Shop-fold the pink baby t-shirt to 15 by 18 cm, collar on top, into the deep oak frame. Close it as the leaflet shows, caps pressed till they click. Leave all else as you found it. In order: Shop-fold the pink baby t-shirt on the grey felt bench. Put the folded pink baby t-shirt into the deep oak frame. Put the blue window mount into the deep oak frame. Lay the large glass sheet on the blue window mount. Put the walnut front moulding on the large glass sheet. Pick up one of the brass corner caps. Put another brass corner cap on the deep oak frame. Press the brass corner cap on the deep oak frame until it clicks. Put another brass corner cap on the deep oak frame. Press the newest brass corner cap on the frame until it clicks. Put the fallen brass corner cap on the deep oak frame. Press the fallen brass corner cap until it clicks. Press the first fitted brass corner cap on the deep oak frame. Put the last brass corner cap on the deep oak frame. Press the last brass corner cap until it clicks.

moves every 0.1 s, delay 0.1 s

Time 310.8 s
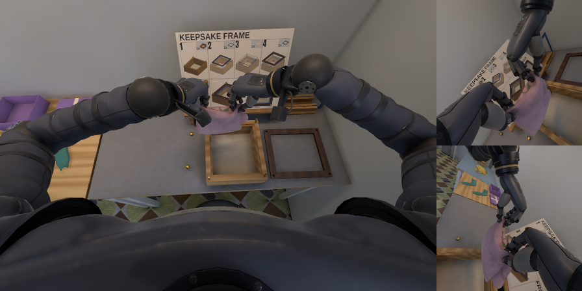C567 R516609327487599507413486547002t516542625i522559627m504560626r487551621l473552609e615587281 L488610327507599513453514413003t515462624i521443627m504444626r487451622l473450609e397590291 E500566

B501500519
R502500499 L501499500 B501500512
hold
hold
hold
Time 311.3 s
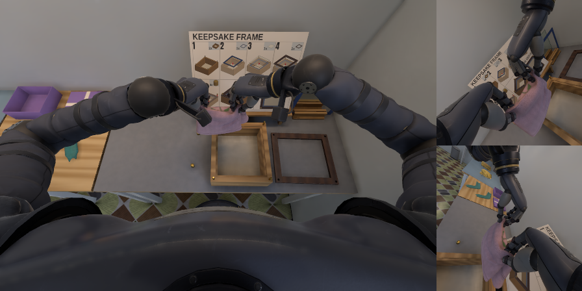C567 R516610327487599507413486547002t516542625i522559627m504560626r487551621l473552609e615587283 L488609327507599513453514413003t515462624i521443627m504443626r487451622l473450609e396590290 E500566

hold
hold
hold
R500500500 L500500500
hold
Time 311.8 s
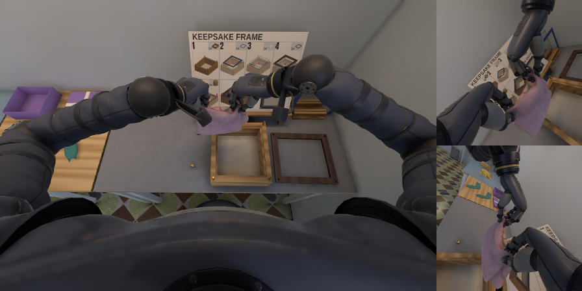C566 R516610327487599507413486547002t516542625i522559627m504560626r487551621l473552609e615587283 L488609328507599513453514413003t515462624i521443627m504443626r487451622l473450609e396590290 E500566

hold
hold
hold
hold
hold
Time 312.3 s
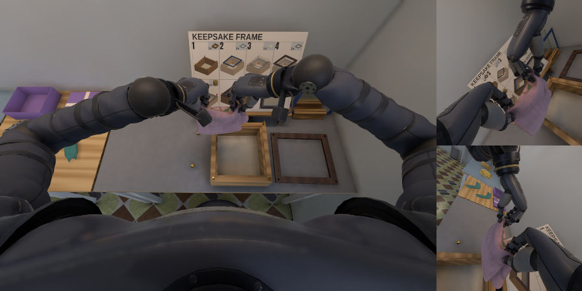C566 R516610327487599507413486547002t516542625i522559627m504560626r487551621l473552609e614587283 L488609328507599513453514413003t515462624i521443627m504443626r487451622l473450609e397590290 E500566

hold
hold
hold
hold
hold
